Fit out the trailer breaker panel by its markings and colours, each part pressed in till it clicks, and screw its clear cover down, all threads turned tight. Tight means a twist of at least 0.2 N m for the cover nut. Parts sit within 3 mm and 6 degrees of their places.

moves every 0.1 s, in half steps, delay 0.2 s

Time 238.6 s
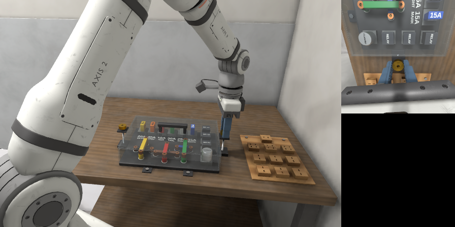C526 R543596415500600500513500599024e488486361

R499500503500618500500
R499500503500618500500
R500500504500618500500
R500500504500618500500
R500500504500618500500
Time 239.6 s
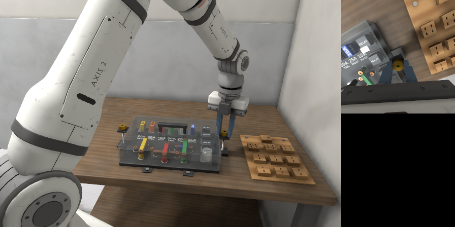C526 R542596415500600501584500445024e488485361

R504500502500618500500
R504500502500618500500
R504500502500618500500
R504500502500618500500
R504500502500618500500
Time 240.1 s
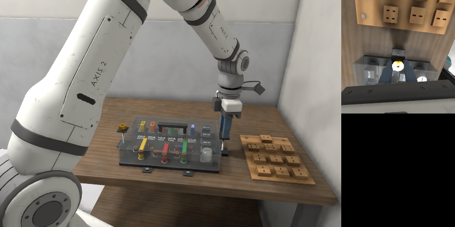C526 R542596415500600501498501400024e488485361

R503500501500620500500
R503500501498620501500
R503500501498618501500
R503500501498616501500
R502500499500616500500
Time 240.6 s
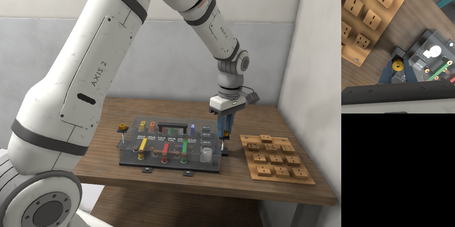C526 R543597416500600501414501449024e488485361

R502500499500618500500
R502500499498610501510
R502500499498572501508
R500500500500530500500
R500500500500506500500
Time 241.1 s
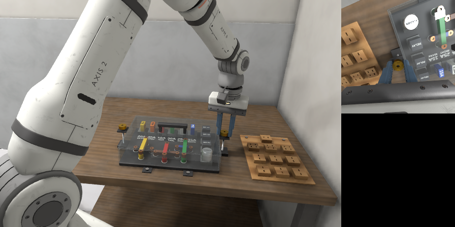C526 R543597416500600501409500542025e488486361

hold
R500498500
hold
hold
hold
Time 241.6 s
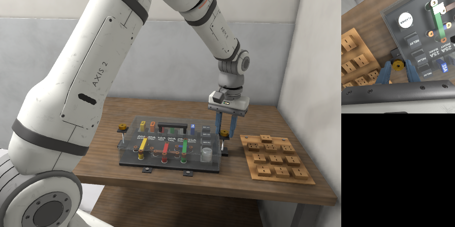C526 R543597416500600501412500547032e488486361

R500500500500456500500
R500500500500410500500
R500500500500384500500
R500500500500384500500
R499500498500384500500
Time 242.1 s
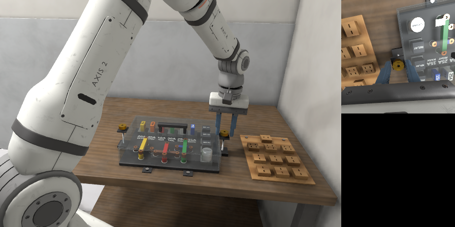C526 R543596416500600500401500511032e488486361

R499500498500384500500
R500498500501382502500
R500498500501382502500
R500500500500384500500
R500500500500384500500
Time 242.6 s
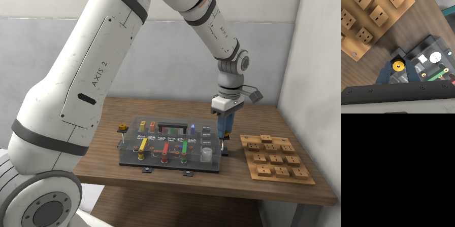C526 R543596416500600500430501428032e488486361

R500500500500384500500
R500500500501384502500
R499500498500382500500
R500500500500382500500
R500500500500384500500
